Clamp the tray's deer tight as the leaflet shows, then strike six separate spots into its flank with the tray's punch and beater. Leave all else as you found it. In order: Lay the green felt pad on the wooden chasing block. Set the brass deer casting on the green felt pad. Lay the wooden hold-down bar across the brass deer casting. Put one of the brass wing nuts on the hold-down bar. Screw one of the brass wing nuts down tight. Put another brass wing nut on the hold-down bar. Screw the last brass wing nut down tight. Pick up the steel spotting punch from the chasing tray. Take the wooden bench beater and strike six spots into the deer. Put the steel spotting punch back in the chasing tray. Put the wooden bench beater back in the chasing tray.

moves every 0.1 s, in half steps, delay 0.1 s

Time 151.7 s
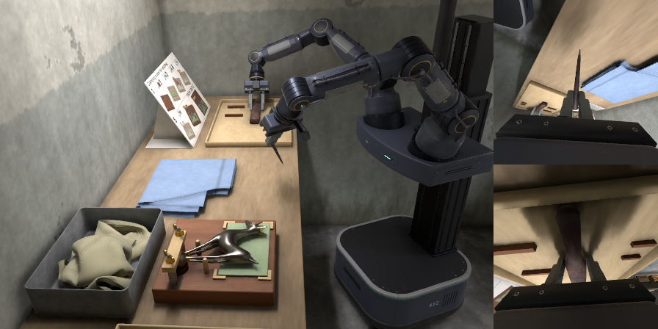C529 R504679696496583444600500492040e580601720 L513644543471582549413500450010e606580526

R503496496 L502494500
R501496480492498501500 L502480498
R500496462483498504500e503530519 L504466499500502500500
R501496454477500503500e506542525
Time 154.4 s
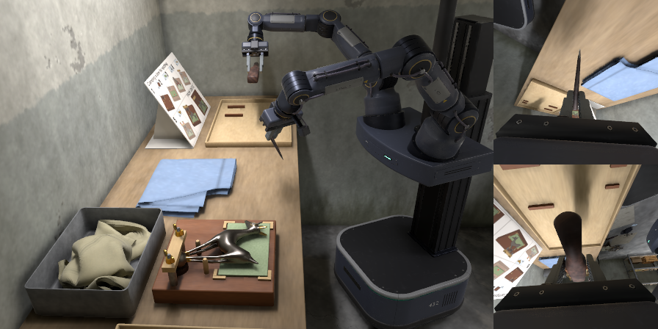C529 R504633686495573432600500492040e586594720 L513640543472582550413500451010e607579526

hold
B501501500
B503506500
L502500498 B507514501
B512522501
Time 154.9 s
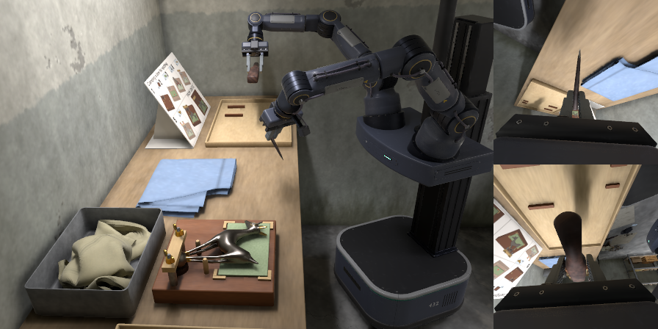C529 R504633684495573432600500492040e585594716 L513640541472582549413500451010e606579523

R501496494 B517529500
B521537500
B523542501
B526548501
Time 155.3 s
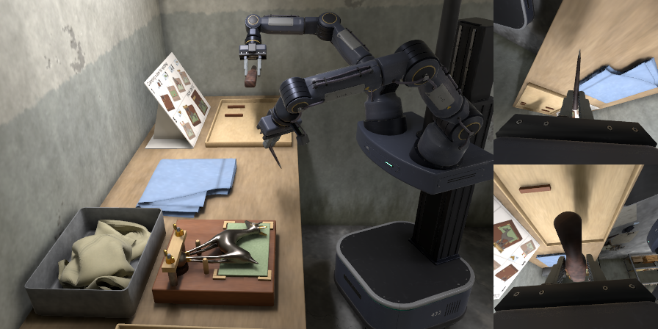C529 R500633668495573432600500493040e581594699 L510640525472582550413500451010e603579506

B530553501
B533558501
B533559501
B534561501
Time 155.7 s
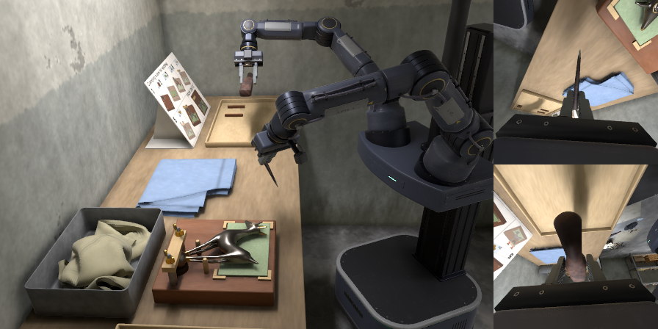C529 R495633641495573432600500493040e576594672 L506640498471582549413500450010e599579478

B534561501
B534562501
B533559501
B531555501
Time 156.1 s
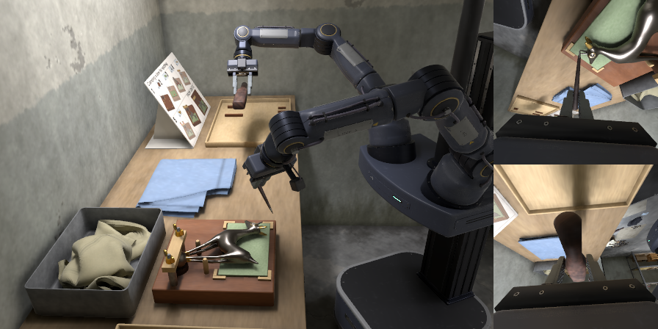C529 R490633611495573432600500493040e571594642 L501640468471582549413500450010e594579449

B529552501
B525546501
B522541500
B519534500
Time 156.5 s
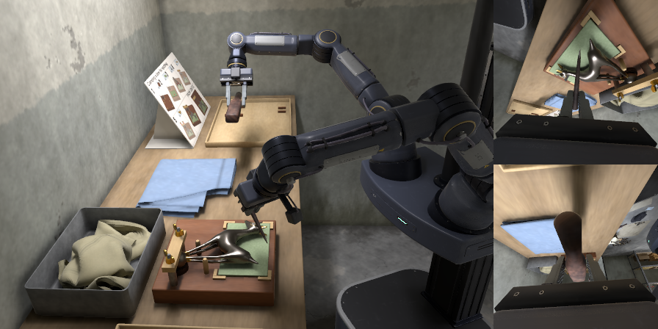C529 R486633586495573432600500493040e567594619 L497640444471582549413500450010e590579426

B516527500
B511519501
B506511500
hold
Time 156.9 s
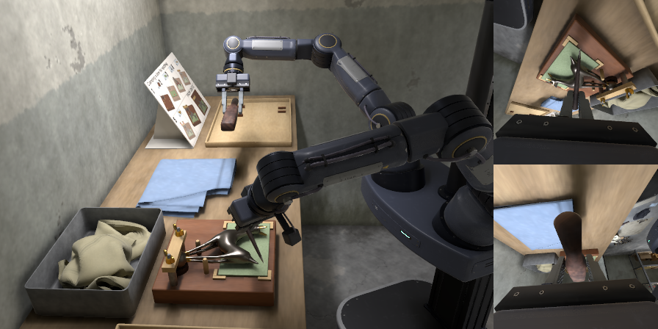C529 R484633574496573432600500494040e565594609 L495640431471582549414500450010e588579416

hold
hold
hold
hold
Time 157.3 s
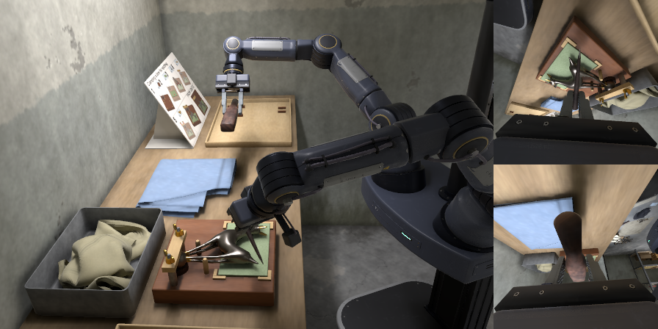C529 R484633574495573432600500493040e565594609 L495640432471582549413500450010e588579416

hold
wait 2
R507488497
R516474490498498500500
R525458483494496501500e515474492
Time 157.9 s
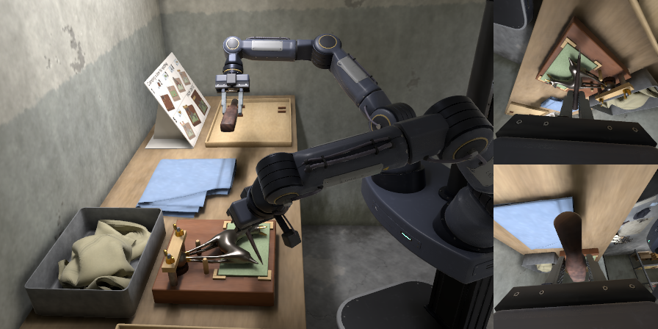C529 R484632574496573432600500494040e566593609 L495640432471582549413500450010e588579416

R534442475492496501500e522460487
R545430468492496501500e531452482
R555422457490494501500e540446477
R560416446488494500500e545440470
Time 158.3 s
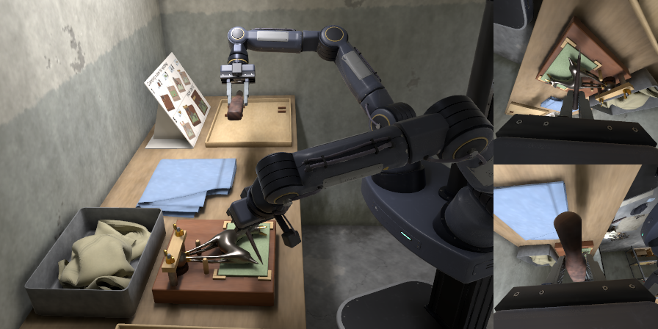C529 R492619568497569428600500497040e573582605 L495640432471582549413500450010e588579416

R566414437488494500500e552434463
R569420427486496500500e555434453
R566428419484498500500e558436446
R563438412484500500500e558438436
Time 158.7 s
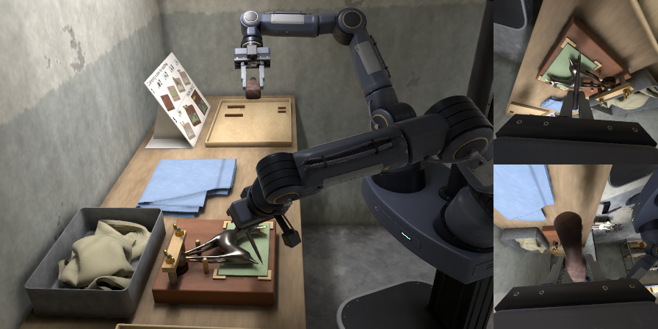C529 R505602554500562422600500500040e586567595 L495640432471582549413500450010e588579416

R557450411486502500500e555442427
R547464414486506500500
R536476420486508500500
R524488435488508500500
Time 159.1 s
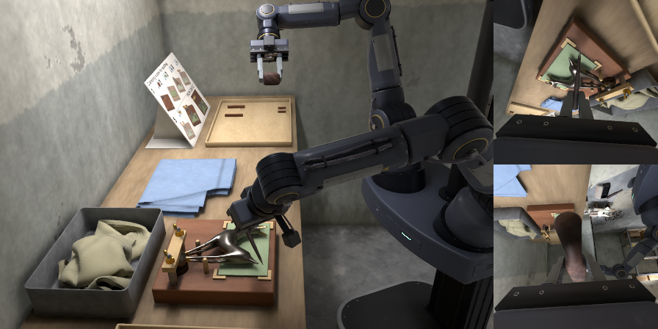C529 R516593535497554416600500497040e597555577 L495640432471582549413500450010e588579416

R518494444490508501500
R511498453490510501500e515480423
R508502461492510501500e510484429
R505504468494510501500e506492446
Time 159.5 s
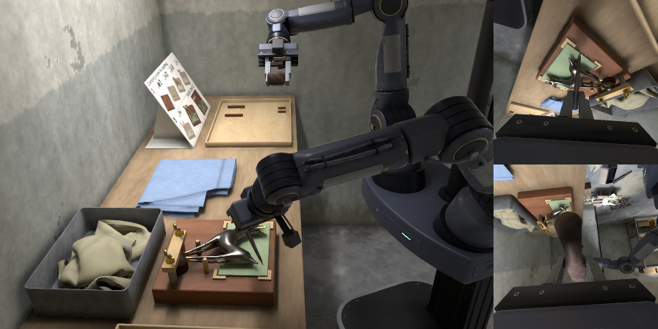C529 R519593523491547412599500489040e601551560 L495640431471582549414500450010e588579416

R503504476494508501500e504496458
R502504484496506501500e500498472
Re498498488
R502498498
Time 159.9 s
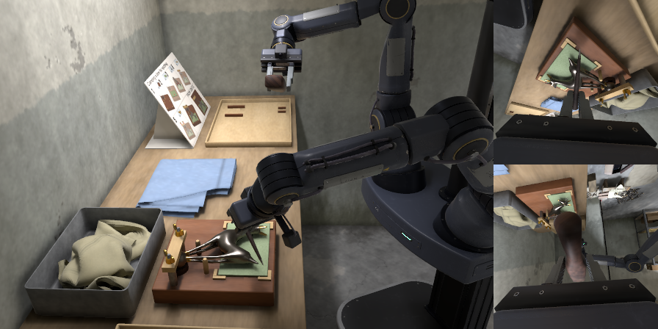C529 R519594519486544412599500484040e601550553 L495640431471582549414500450010e588579416

R504496501498500500500
hold
R502498500
hold
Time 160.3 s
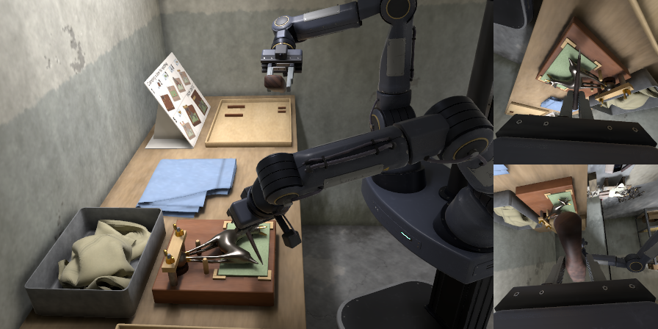C529 R519594519486544411599500484040e601550553 L495640431471582549414500450010e588579416

R502498500
R501498496
R497500492
R494500489e490502503
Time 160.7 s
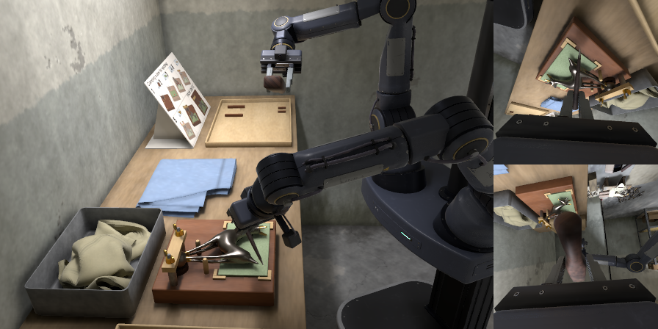C529 R518594518486544411599500484040e601550554 L495640431471582549414500450010e588579416

R492502487500498500500e486502500
R488504482e485502504
R487504480e485502508
R487504478e483502506
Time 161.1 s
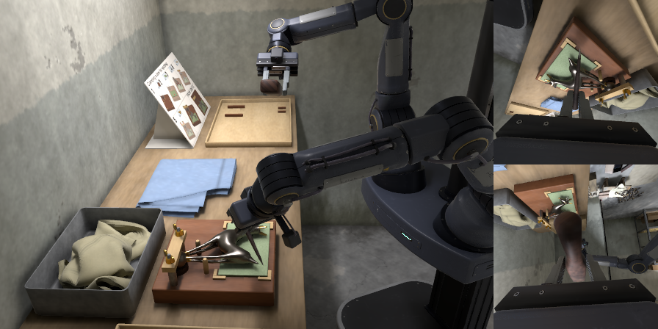C529 R514596513487545411599500485040e598550554 L495640431471582549414500450010e588579416

R485504478498498502500e479502503
R484506473e476504501
R480506471e474504496
R479508467500498500500e471504492
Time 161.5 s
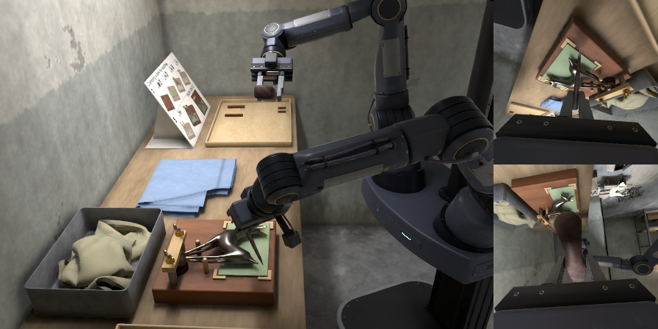C529 R511597508488544411599500486040e594551554 L495640431471582549414500450010e588579416

R475510464e467506491
R473510462e467506493
R475508460e466508497
R473506460498498502500e466508499
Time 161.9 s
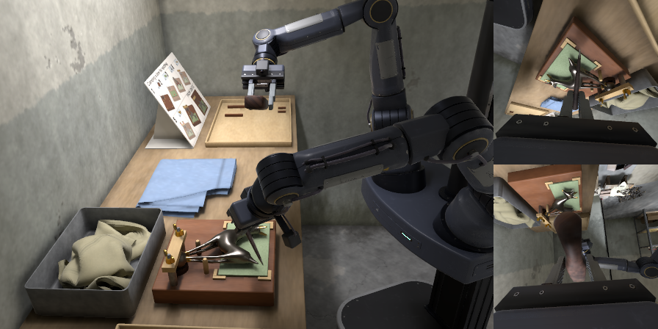C529 R505600500489544411599500487040e587552553 L495640431471582549414500450010e588579416

R473506460e464510501
R473502464e465510503
R475498464500500500500e467512507
R476496468e469512508
